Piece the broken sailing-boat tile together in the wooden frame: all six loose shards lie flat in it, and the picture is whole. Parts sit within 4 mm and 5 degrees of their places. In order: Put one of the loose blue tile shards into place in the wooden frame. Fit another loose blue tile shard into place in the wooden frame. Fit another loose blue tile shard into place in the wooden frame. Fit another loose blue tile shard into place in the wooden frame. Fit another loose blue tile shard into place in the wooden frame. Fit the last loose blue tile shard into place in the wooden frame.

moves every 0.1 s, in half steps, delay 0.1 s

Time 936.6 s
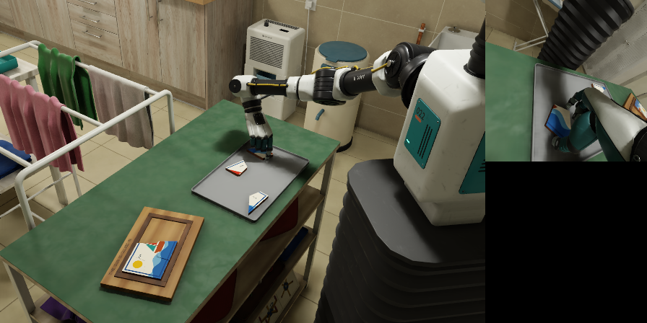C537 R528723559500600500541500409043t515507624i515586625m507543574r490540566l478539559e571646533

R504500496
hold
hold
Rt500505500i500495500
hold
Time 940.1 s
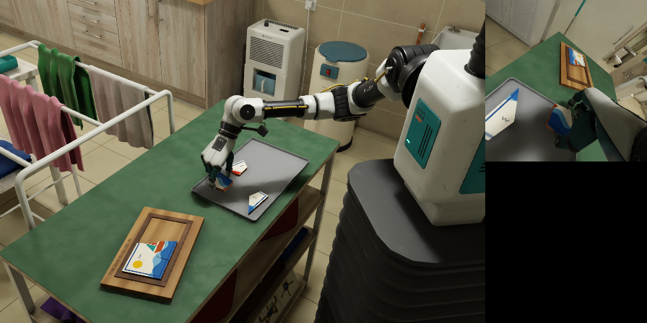C537 R493714504502600502437503422036t515512624i515581625m507545563r490542556l478542551e585657529

R420498382502568502500
R423496384502568500500
R427496385502566500500
R429498389502564500500
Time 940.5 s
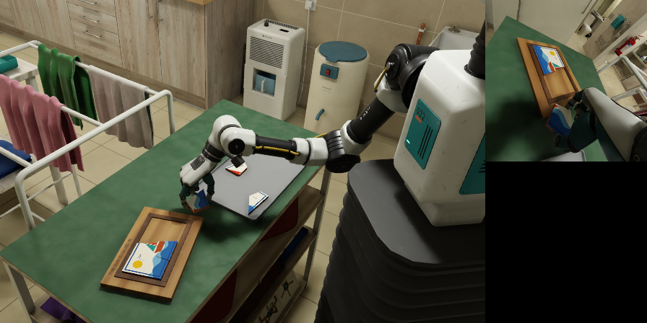C537 R477714481503600500408503460036t515512624i515581625m507545563r490542556l478542551e577676496

R438502403504554500500
R449506418504544500500
R465508439502532500500
R477508458502522500500
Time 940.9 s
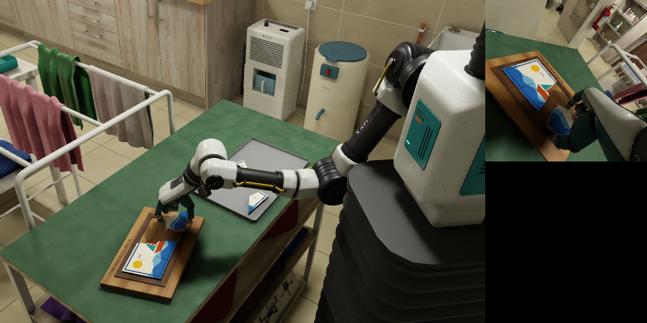C537 R466715463504600500400504495036t515512624i515581625m507545563r490542556l478542551e567677466

R488504477502512500500
hold
Rt501508500
hold
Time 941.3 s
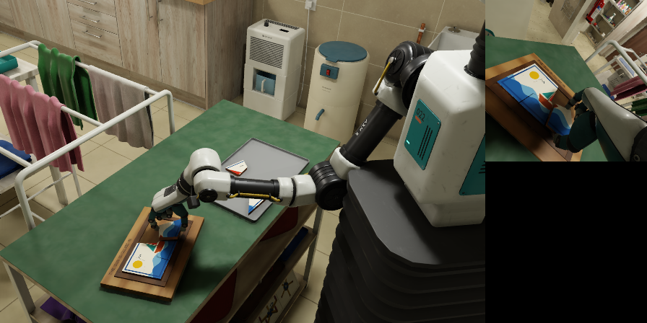C537 R463717459505600500400505502036t515512624i515581625m507545563r490542556l478542551e564676459

hold
hold
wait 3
R502496502
hold
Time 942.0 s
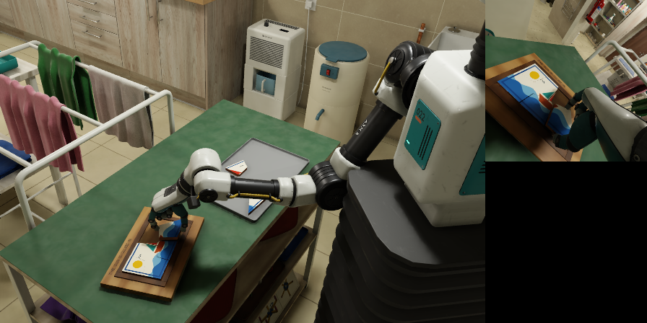C537 R463717459504600500400504502036t516512625i515581625m507545563r490542556l478542551e564676459

hold
hold
R502498498500502502500
R502500498502504504500
R504502498
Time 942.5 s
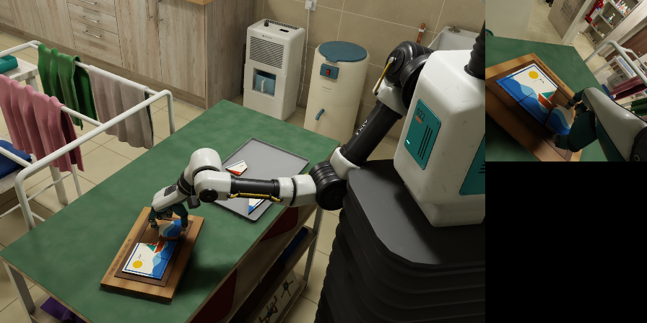C537 R463717459504600500400504503036t516512625i515581625m507545563r490542556l478542551e564676459

R504504498
R502508498
R502508498
R502506500
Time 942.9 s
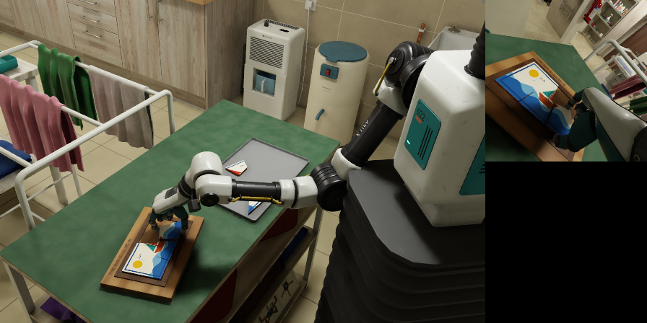C537 R463719459503600501400503504036t516512625i515581625m507545563r490542556l478542551e565676459

R502502500
R502500498
R502498494500500498500
hold
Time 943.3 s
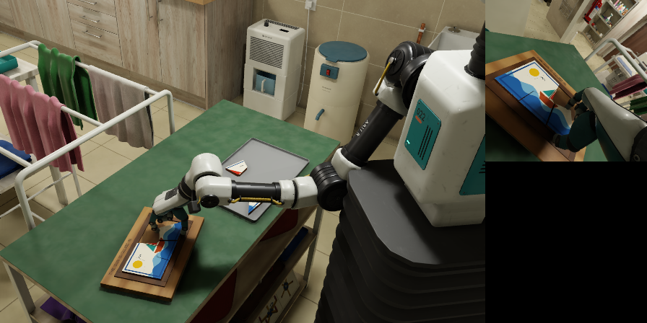C537 R463720459503600501400503504036t515512625i515581625m507545563r490542556l478542551e565676459

hold
R502498498
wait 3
Rt501504500i500496500
Rt501500500i500499500
Rt500498500i500502500
Rt500497500i500502500
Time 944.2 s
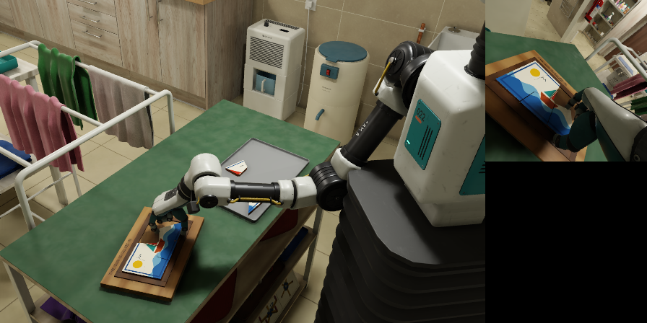C537 R463720459504600501400504504037t515511625i515582625m507545563r490542556l478542551e565676459

Ri500502500
hold
R502494498
R502490498
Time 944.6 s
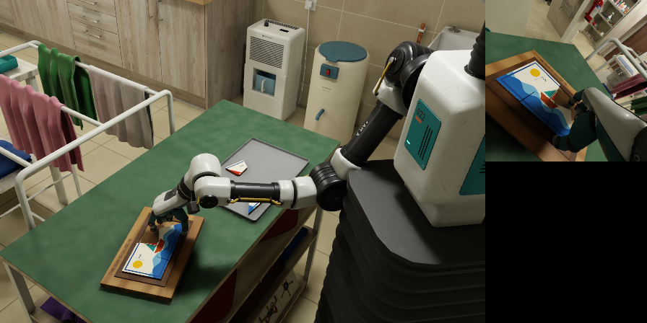C537 R463720459504600501400504504040t515509625i515584625m507545563r490542556l478542551e565676459

R502482498m500500502r500499501l500499501
R502478500m500499506r500499504l500498504
R502480500m500498507l500499504
Rt500501500m500499507r500499507
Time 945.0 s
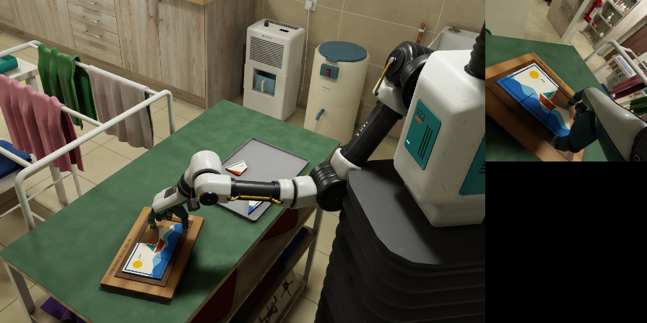C537 R463717459504600501400504504040t515508625i515584625m507544567r490541559l478540554e565676458

R502494498m500500505l501500502
Rr500499504
Rr500500502l500500502
R504496502500502500500t500504500i500495500l500499503
R511494515500506500500
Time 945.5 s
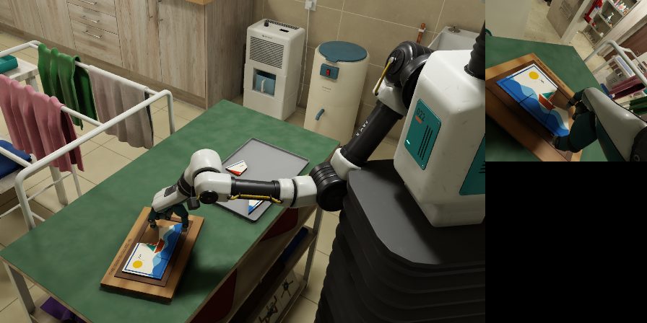C537 R463716459504600501400504504039t515509625i515584625m507543574r490540565l478540557e565676458

R525492534500514502500t500504500i500495500
R545492563500524502500t500499500i500499500
R565492585500532502500t500505500i500494500
R584494596500540502500t500502500i500499500
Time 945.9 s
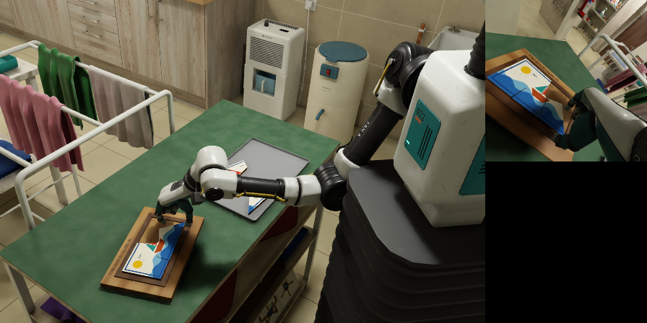C537 R468716466503600500401503513033t515513625i515579625m507543574r490540566l478539559e569678462

R598496597500544502500t500507499i500493499r500500499
R611498589500548502500t499500500i500503500r499500500
R617498579502546500500
R624498566502546500500r500500501
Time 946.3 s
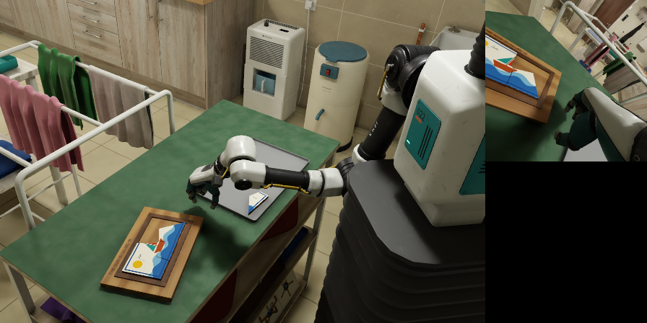C537 R487715485501600499409501542026t515518624i515574625m507543574r490540565l478539559e587683475

R625500554502544500500t500499500i500501500
R613506539502540500500
R594514525502532500500
R569518515500522500500
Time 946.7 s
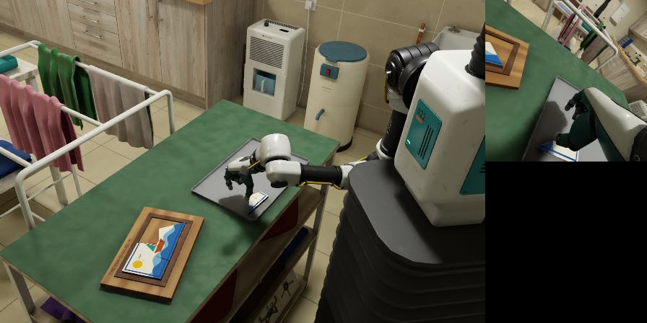C537 R511716497500600500426500568030t515515625i515578625m507543574r490540566l478539559e608682484

R547516506500514500500
R522508502
hold
hold
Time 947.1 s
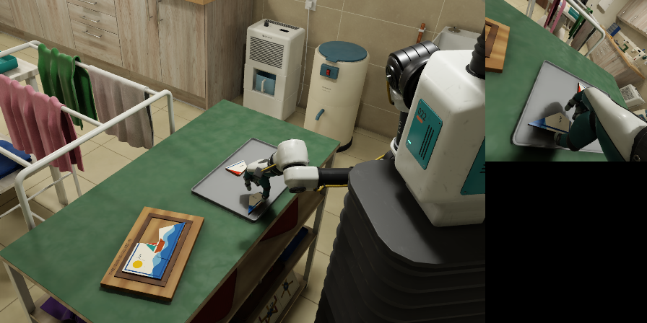C537 R522719500499600500435500576030t515515625i515578625m507543574r490540566l478539559e618680485

hold
hold
hold
R496500496
hold
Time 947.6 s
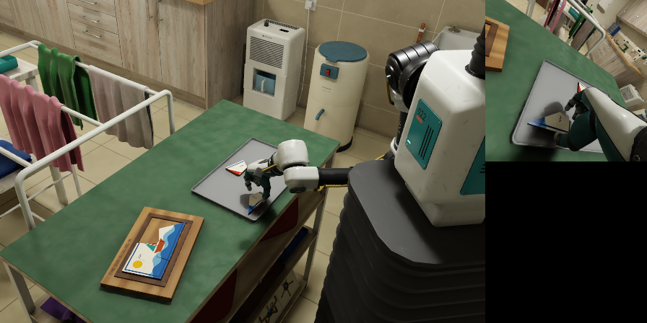C537 R522719500500600500435500576030t515515625i515578625m507543574r490540566l478539559e618680485

hold
hold
R500498498500502500500
R500500498
R500504498
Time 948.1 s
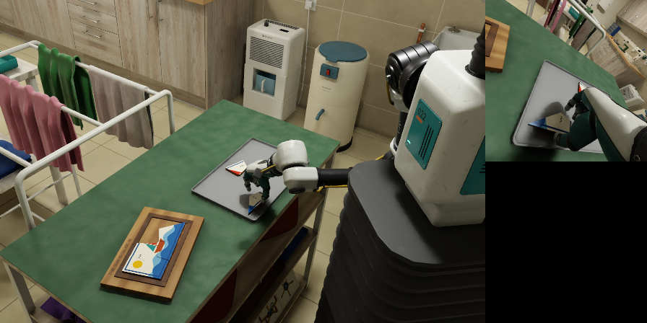C537 R522719500500600500435500576030t515515625i515578625m507543574r490540566l478539559e618680485

R498508500
R498510500502500498500
R498510500
R500508498
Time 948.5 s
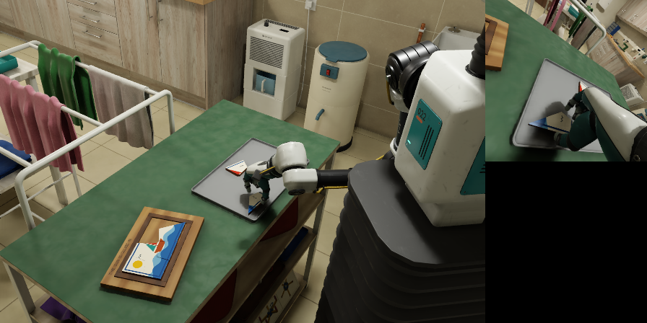C537 R522721500500600500435500576030t515515625i515578625m507543574r490540566l478539559e618680485

R500508498
R500510498
hold
hold
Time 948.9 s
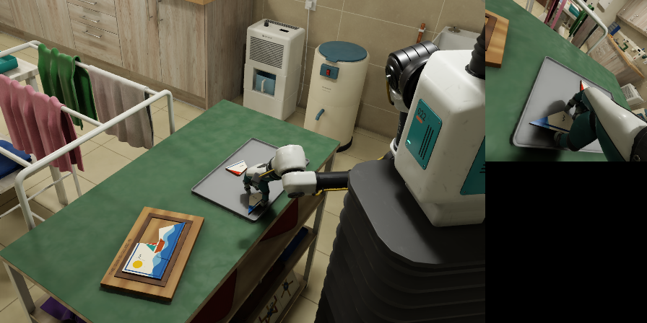C537 R522723500500600501435500576030t515515625i515578625m507543574r490540566l478539559e618680484

hold
Rt500505500i500495500
hold
Rt500505500
Rt500505500i500496500
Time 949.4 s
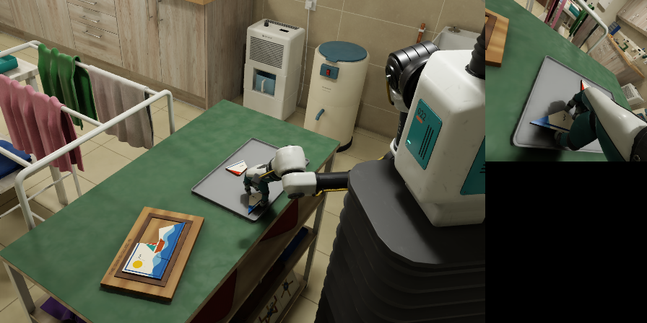C537 R522724500500600500435500576027t515517625i515576625m507543574r490540566l478539559e618680484

Rt500502500i500498500
Rt501506499i501494499m500500498r500500497l501500498
Rm500500497
Rt500507499i500493499m500500497r500500497l501500497
Rm500500497r500500497
Rm500500497r500500497l500500498
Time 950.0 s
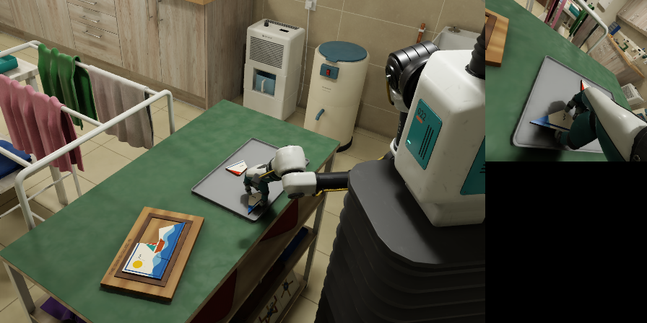C537 R522724500501600500435500576023t515520625i515573625m507543571r490540563l479539557e618680484

Rm500500497r500500497l500501498
hold
Ri501494499m500501498r500501498l500501498
hold
R500490496
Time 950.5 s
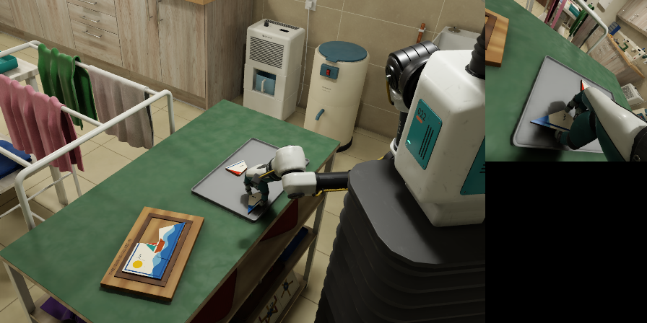C537 R522724500500600500435500576024t515520625i515573625m507544566r490541559l479540554e618680484

R498480496
R494468494500496500500
R487460493500490500500
R473460486500476500500
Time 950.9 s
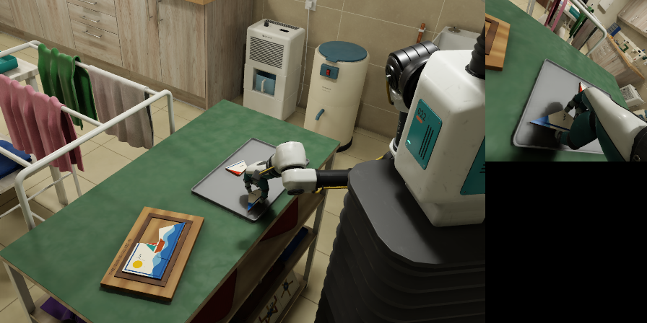C537 R521719499500600500434500575024t515520625i515573625m507544566r490541559l479540553e617680484

R454464478500460500500
R433476467500444500500
R421488460500432500500
R414496457500426500500
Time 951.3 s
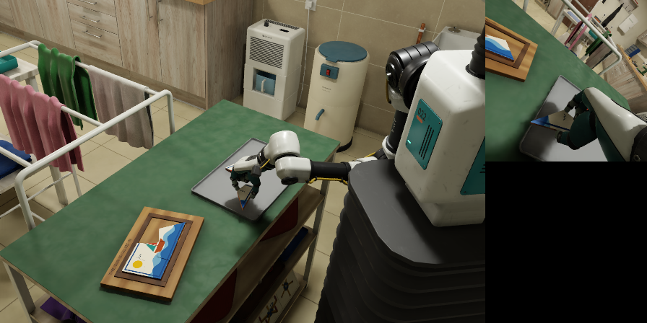C537 R511714495500600501414500551024t515520625i515573625m507544566r490541559l479540553e612681487

R414496457500424502500
R412496457498424502500
R414496459498424502500
R414496459500424500500
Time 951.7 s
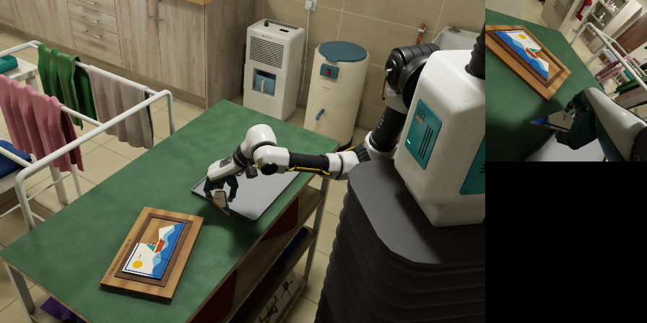C537 R493714486500600501400500500024t515520625i515573625m507544566r490541559l479540553e598681491

R414496457500424500500
R414498457498424500500
R414498457498424500500
R416496458498426500500
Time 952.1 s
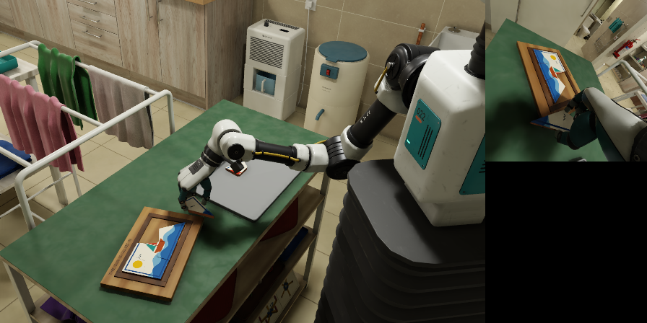C537 R476714478500600501414501449024t515520625i515573625m507544566r490541559l479540553e577678491

R421496460498430500500
R433500465500440502500
R447506470500450502500
R464508479500464502500
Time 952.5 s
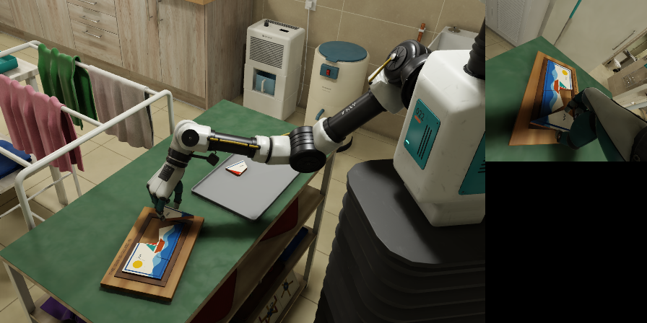C537 R460715471500600500446500416024t515520625i515573625m507544566r490541559l479540553e552667485

R477506486500476502500
R489504493500488500500
hold
R502496498
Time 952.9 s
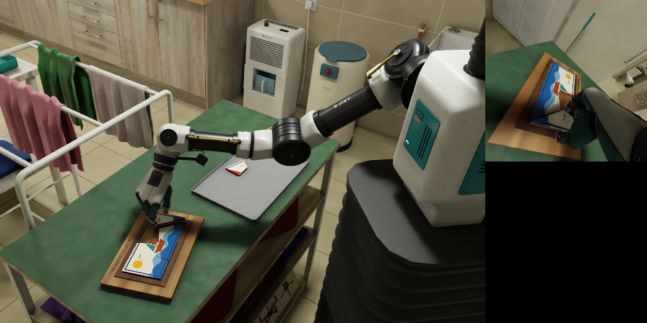C537 R455717468500600500460500408024t515520625i515573625m507544566r490541559l479540553e540658480

R504496498500500502500
hold
hold
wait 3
R504492500
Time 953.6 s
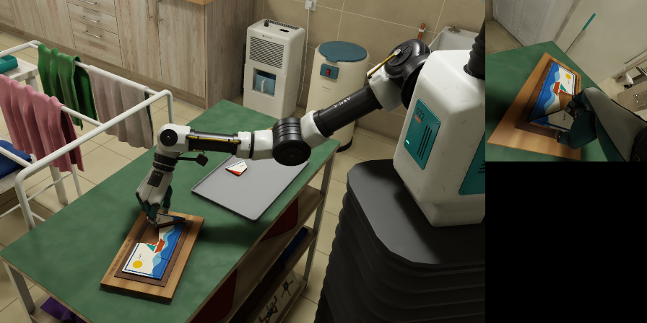C537 R455717468500600500460500408024t515520625i515573625m507544566r490541559l479540553e540658480

R506492500
hold
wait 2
R502498498
R502500496502502496500
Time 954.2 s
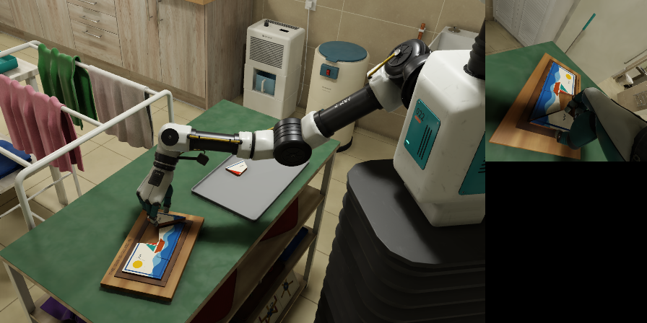C537 R456716468500600500460500408024t515520625i515573625m507544566r490541559l479540553e541659480

R502502494
R502502494
R504504498
R504502500
